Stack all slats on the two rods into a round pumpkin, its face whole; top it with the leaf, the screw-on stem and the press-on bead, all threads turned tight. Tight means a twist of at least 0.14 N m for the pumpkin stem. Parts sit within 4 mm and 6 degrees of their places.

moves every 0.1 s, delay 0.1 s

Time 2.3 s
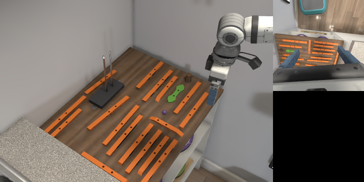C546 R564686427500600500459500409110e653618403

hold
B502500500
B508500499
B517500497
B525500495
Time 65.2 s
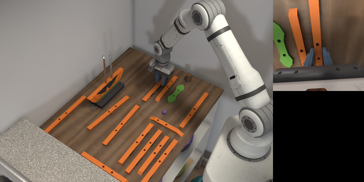C546 R532791539500600500418500557020e563658493

hold
hold
R499486500
R498471499500500500490
R493456498
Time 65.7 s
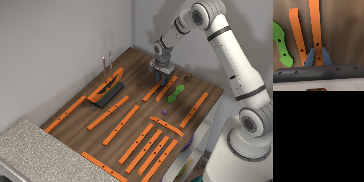C546 R532789539500600500418500557019e563657492

R488451497501500501500
R480449496501501502500
R475451495501501502500
R470453494501500502500
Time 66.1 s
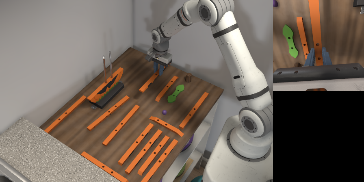C546 R527770538499600501418498557019e567646483

R466456493
R463459492501500501500
R461461492501500502500
R459463492501500502500
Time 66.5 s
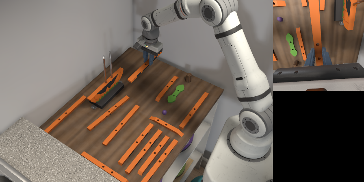C546 R513751535497600503418496557019e566641475

R458464491501500502500
R456467490501500502500
R455469490501500502500
R454472491501500502500
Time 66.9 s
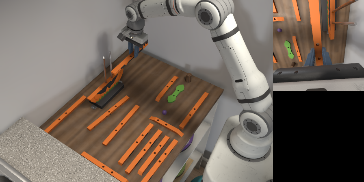C546 R495736531494600504418493557019e561641470

R454476491501500502500
R458481491
R465488492501500501500
R474497494
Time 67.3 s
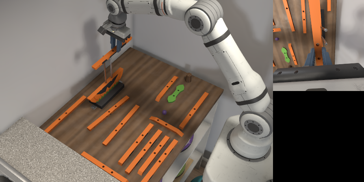C546 R477726527492600505419491557019e553645468

R483503496
R491504498
hold
hold
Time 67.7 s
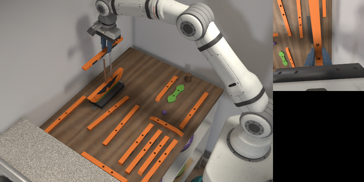C546 R468726525492599506419490557019e548650468

hold
hold
R500504500
R500508500
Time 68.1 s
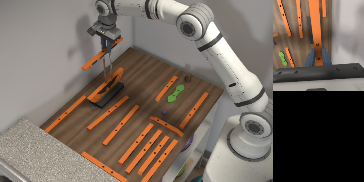C546 R468726525492599506419490557019e548650468

R500512500
R501512499
R501509499
R501507499
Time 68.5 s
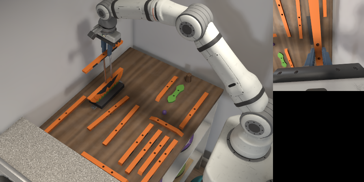C546 R469731525492599506419490557019e547650469

R501505499
R502505499499499499500
R501509500496499494500
R500512500492500492500
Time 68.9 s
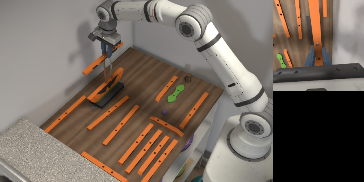C546 R468732525492600505418490557019e547651469

R500512500487499498500
R500504499482500509500
R500500499480500515500
R500499499479500515500
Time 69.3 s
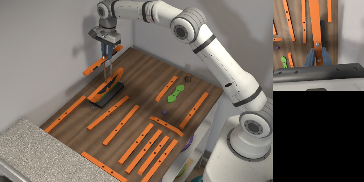C546 R468736525490598485418500557019e544658475

R500499499479500515500
R500499499479500515500
R500498500479500515500
R500498500479500515500
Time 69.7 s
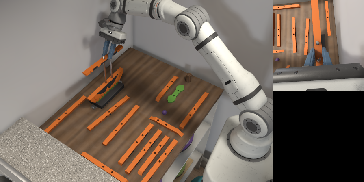C546 R468736524470585457418500557019e549662484

R500498500478501515500
R500499500481501514500
R500502500491500507500
R500507500502500499500
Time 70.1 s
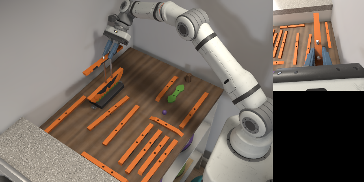C546 R468735524455563436418500557019e551669493

R500518500505500496500
R500526500
R500536500
R500542500
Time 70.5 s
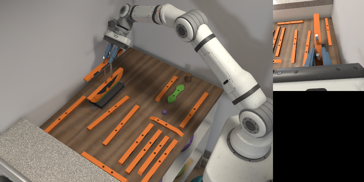C546 R468744524458567439418500557019e550671493

R501544500
R501544500
R500537500
R500528500
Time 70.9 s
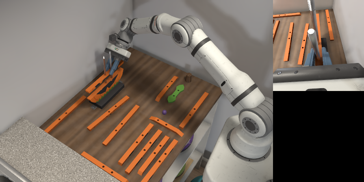C546 R468762524458567439418500557019e547680497

R500518500
R501511500500500500510
R500504500500500500509
hold
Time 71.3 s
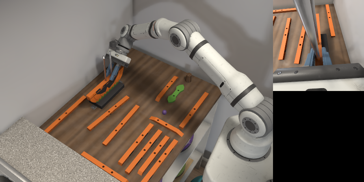C546 R468769524458567439418500557019e546685498

hold
hold
hold
R507489509
R515478518
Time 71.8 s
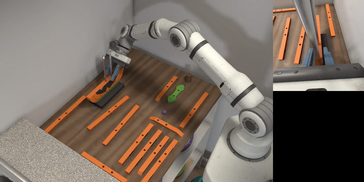C546 R468769524458567439418500557028e546685498

R524469521
R529469513501500499500
R531478491503500497500
R532490467505499495500
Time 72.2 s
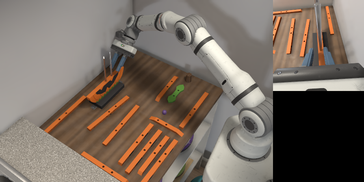C546 R477759531458568440418500557028e552679500

R531500452508499494500
R529504450510499492500
R527507450510499491500
R525508449510499491500
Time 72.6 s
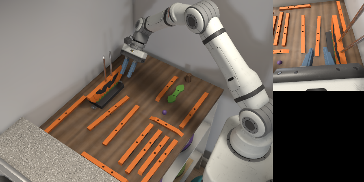C546 R490757515464577447418501557028e558657488

R524509449510499491500
R524509449510499491500
R524511450510499491500
R523511450510500491500
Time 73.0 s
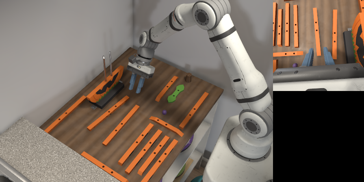C546 R500761494474588459418502557028e561642473

R523511449510500491500
R523511449510500491500
R522512450510499491500
R521513451510499491500
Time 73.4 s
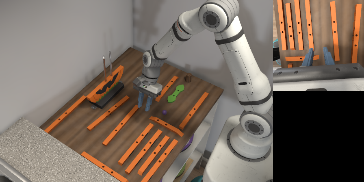C546 R510766473486595473418504557028e563634458

R521514450510500491500
R522514450510500491500
R521515451509500492500
R520516453507500493500
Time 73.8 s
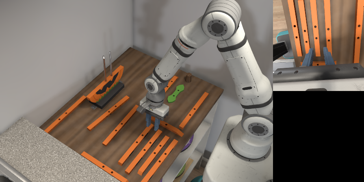C546 R519772452498599488418506557028e561631444

R517516458505501495500
R514515465503501497500
R510514475
R506513484
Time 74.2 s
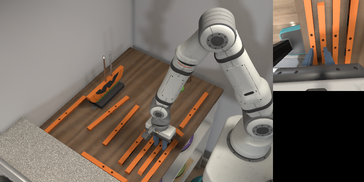C546 R526778434505600496419507558028e556633433

R503508492
hold
hold
hold
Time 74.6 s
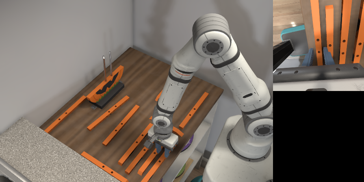C546 R528782430506600496419507558028e552634430

hold
R500510500
R500520499
R500521499
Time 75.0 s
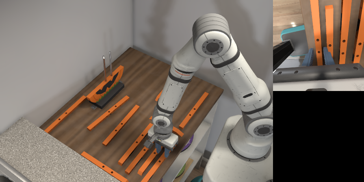C546 R528783430506600496419507558028e551635430

R500515499
R501509499
R500505499500500500485
R500502500
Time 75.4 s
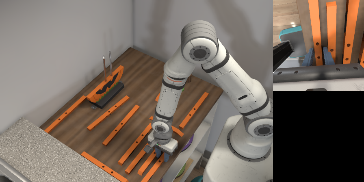C546 R528790430506600496419507558028e544641430

hold
hold
hold
hold
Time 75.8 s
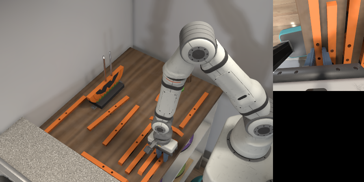C546 R528791430506600496419507558019e544641430

R498486502
R495471506500500500490
R490460515
R485458525501500501500
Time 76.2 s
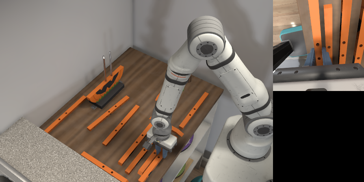C546 R527783431506600496419507558019e549637431

R480459532501500501500
R478461536501500502500
R476464538502500502500
R476466539502500502500
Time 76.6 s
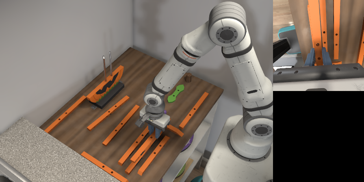C546 R518766445503600497419504558019e563629435

R475468540502499502500
R475469541502500502500
R475469541502500502500
R475469541502500502500
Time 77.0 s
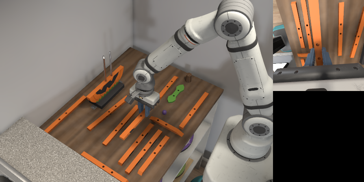C546 R508753462501600499419501558019e568627440

R474471542502500502500
R473472543502500502500
R473473543502499502500
R474474543502499503500
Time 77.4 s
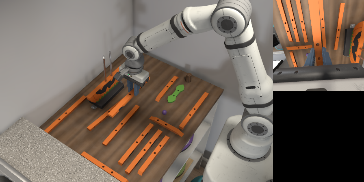C546 R497740479498600502419497558019e567628445

R474475544
R473476545502500502500
R472477545502500502500
R472478545502500503500
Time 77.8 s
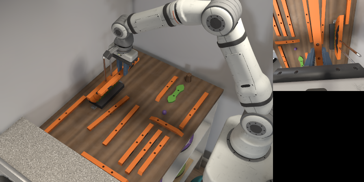C546 R485730498495600504418494557019e563632452

R473481545
R473485545501500502500
R475492540
R480498534501500501500
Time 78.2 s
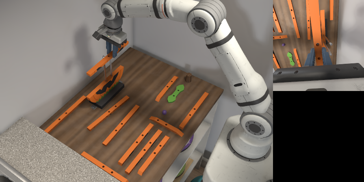C546 R474722516492600505418491557019e555641462

R486506523
R492511513
R497509505
hold
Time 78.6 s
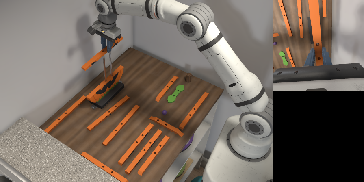C546 R468725525492600505418490557019e548649468

hold
hold
R500500500
R500502500
R500506500501500501500
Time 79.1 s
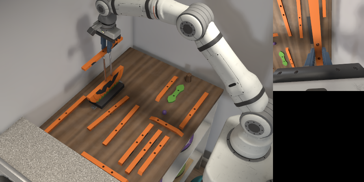C546 R468726525492599506419490557019e548650469

R500510499
R500512499
R500511500
R501509499
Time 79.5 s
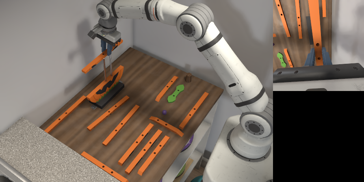C546 R468730525491599507419489557019e548650469

R501506499
R501504499
R501506499498500497500
R501510500495500493500
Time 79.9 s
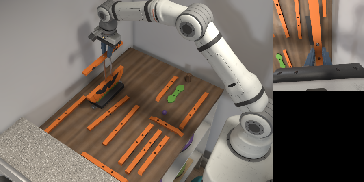C546 R468732525491599507419488557019e548650469

R500512500489500494500
R500508500483500503500
R500503499480500512500
R499500499480500515500
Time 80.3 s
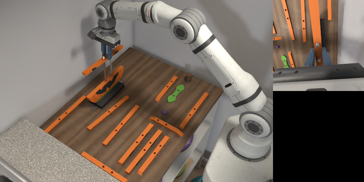C546 R468736525492599488418500558019e544658474

R499499499479500515500
R499499499479500515500
R500498500479500516500
R500498500479500516500
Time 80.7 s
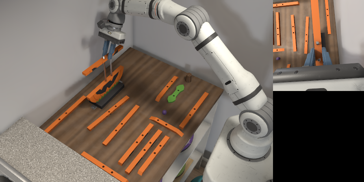C546 R468736524472587460418500558019e548661483

R500499500479500515500
R500499500479500515500
R500500500486500510500
R500504500497500502500
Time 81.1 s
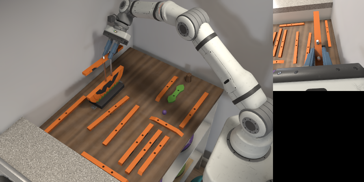C546 R468735524458567439418500557019e551669492

R500512500504500497500
R500520500
R500528500502500499500
R500535500
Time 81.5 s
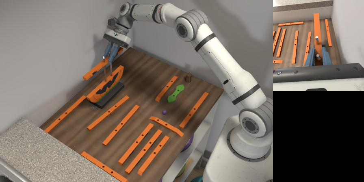C546 R468740524457566439418500557019e550671493

R500539500
R500541500
R500537500
R500530500
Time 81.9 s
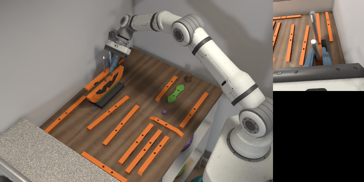C546 R468758524458567439418500557019e548678496

R501520500
R501513500
R500507500500500500510
R500503500500500500509
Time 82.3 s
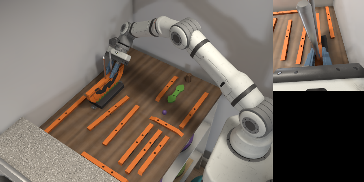C546 R468765524457567439418500557019e547683497

hold
hold
hold
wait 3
R507489509
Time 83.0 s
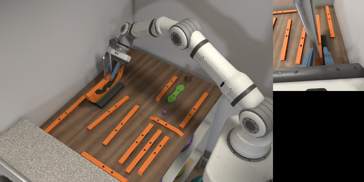C546 R468766524457567439418500557028e547683498

R515480517
R524481516501500500500
R528491505502500498500
R527507485507500494500
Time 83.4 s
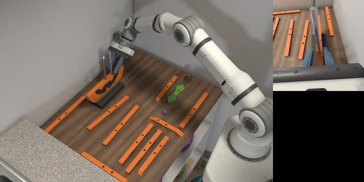C546 R474761529457567440418500557028e550680499

R525521465513499491500
R520527453516499489500
R515527452517499488500
R507524451518499487500
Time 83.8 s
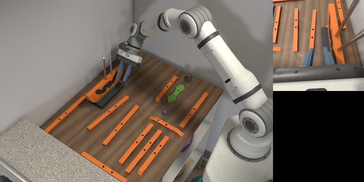C546 R484767518465580451418500557028e553664490

R500519449518499487500
R494511448518499487500
R491506449517499487500
R490503449517499488500
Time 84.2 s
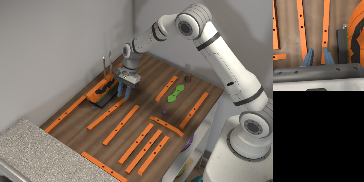C546 R485775497482595473417500556028e547653473

R492503450517499489500
R494505455513499491500
R497509462509500494500
R500513474
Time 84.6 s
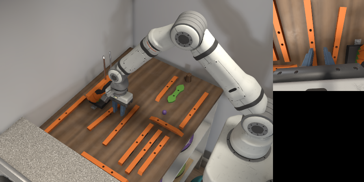C546 R482777476497600496416500555028e541649455

R502514484501500499500
R501509493500500499500
hold
hold
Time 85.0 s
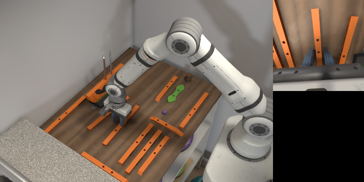C546 R482782469500600500416500555028e537651450

hold
R500500500
hold
R501505500
R501515500
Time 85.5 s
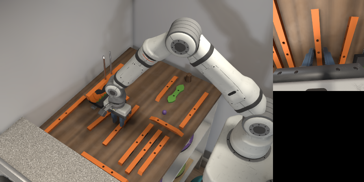C546 R482782468500600500416500555028e537651450

R500521500
R500519500
R500512500
R501506500
